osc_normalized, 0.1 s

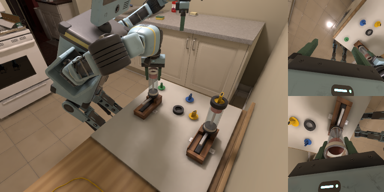R 400 -97 199, 0 0 -100, -100 -9 0, 51. L 517 189 378, 0 0 -100, 0 -100 0, 110. Base. Camera 516 -781 657, -18 74 -64, 98 21 -4

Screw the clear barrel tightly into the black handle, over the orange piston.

[0.000, 0.000, 0.000, 0.000, 0.000, 0.000, 0.22, 0.000, 0.000, 0.000, 0.000, 0.000, 0.000, -1.00, 0.000, 0.000, 0.000]
